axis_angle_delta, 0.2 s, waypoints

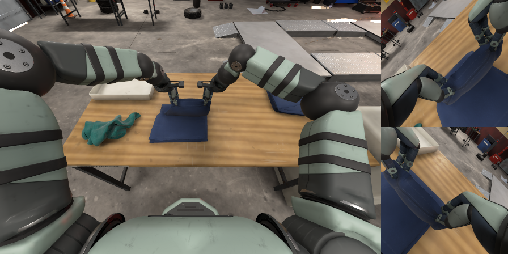R 572 -66 936, -22 20 -96, 97 11 -20, 1, tips 13 29 105, 17 42 105, 2 43 106, -11 39 103. L 570 67 938, -21 -19 -96, -98 10 19, 1, tips 14 -28 105, 19 -42 105, 3 -41 106, -10 -38 102. Base. Head 0 55. Camera 128 0 1372, 57 0 -82, 0 -100 0

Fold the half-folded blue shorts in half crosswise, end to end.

right position: -1.0 0.0 -0.5; rotation: -0.23 0.97 0.01 0.4; gripper: 0.0; thumb: 0.4 3.6 -2.0; index: -0.2 -2.1 -1.1; middle: 0.2 -1.1 -0.7; ring: 0.0 0.0 0.0
left position: -1.0 0.0 -0.5; rotation: 0.95 0.11 0.31 0.1; gripper: 0.1; thumb: 0.3 -3.4 -1.8; index: -0.5 2.3 -1.3; middle: 0.1 1.1 -0.7; ring: -0.1 0.0 -0.1
base: 0.0 0.0 0.0
head: 0.1 0.0
